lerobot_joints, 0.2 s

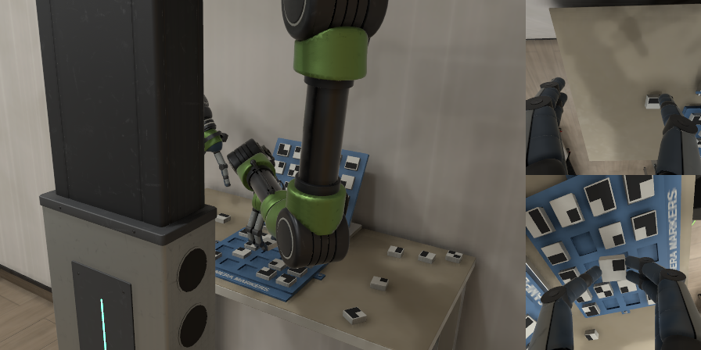R joints -51 -3 104 -36 -82 -117, 382 48 68, 1 0 -100, -98 22 -1, 32, tips 0 -25 145, 12 24 146, -12 24 146. L joints 25 37 54 36 -111 65, 614 400 98, -1 0 -100, -13 -99 0, 126, tips 0 75 145, 12 -74 147, -12 -74 147. Torso joints 715. Base. Camera -629 -540 632, 81 49 -32, 52 -85 3
{"right_j1.pos": -51.1, "right_j2.pos": -2.8, "right_j3.pos": 104.2, "right_j4.pos": -36.1, "right_j5.pos": -82.0, "right_j6.pos": -117.5, "right_grip.pos": 25, "right_thumb_x.pos": 0.0, "right_thumb_y.pos": -24.7, "right_thumb_z.pos": 144.8, "right_index_x.pos": 11.5, "right_index_y.pos": 23.8, "right_index_z.pos": 146.2, "right_middle_x.pos": -11.5, "right_middle_y.pos": 24.2, "right_middle_z.pos": 146.1, "left_j1.pos": 24.7, "left_j2.pos": 36.6, "left_j3.pos": 53.9, "left_j4.pos": 35.5, "left_j5.pos": -110.5, "left_j6.pos": 64.9, "left_grip.pos": 100, "left_thumb_x.pos": 0.0, "left_thumb_y.pos": 75.2, "left_thumb_z.pos": 145.4, "left_index_x.pos": 11.5, "left_index_y.pos": -74.1, "left_index_z.pos": 146.5, "left_middle_x.pos": -11.5, "left_middle_y.pos": -74.1, "left_middle_z.pos": 146.5, "t1.pos": 714.7, "forward.pos": 0.0, "left.pos": 0.0, "turn_left.pos": 0.0}

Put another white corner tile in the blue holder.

{"right_j1.pos": -52.5, "right_j2.pos": -3.3, "right_j3.pos": 101.8, "right_j4.pos": -32.7, "right_j5.pos": -74.9, "right_j6.pos": -124.2, "right_grip.pos": 14, "right_thumb_x.pos": 0.0, "right_thumb_y.pos": -17.6, "right_thumb_z.pos": 143.2, "right_index_x.pos": 11.5, "right_index_y.pos": 17.0, "right_index_z.pos": 144.3, "right_middle_x.pos": -11.5, "right_middle_y.pos": 17.9, "right_middle_z.pos": 144.4, "left_j1.pos": 24.7, "left_j2.pos": 36.6, "left_j3.pos": 53.8, "left_j4.pos": 35.5, "left_j5.pos": -110.5, "left_j6.pos": 64.9, "left_grip.pos": 100, "left_thumb_x.pos": 0.0, "left_thumb_y.pos": 75.2, "left_thumb_z.pos": 145.4, "left_index_x.pos": 11.5, "left_index_y.pos": -74.1, "left_index_z.pos": 146.5, "left_middle_x.pos": -11.5, "left_middle_y.pos": -74.1, "left_middle_z.pos": 146.5, "t1.pos": 714.7, "forward.pos": -0.2, "left.pos": 0.0, "turn_left.pos": 0.0}
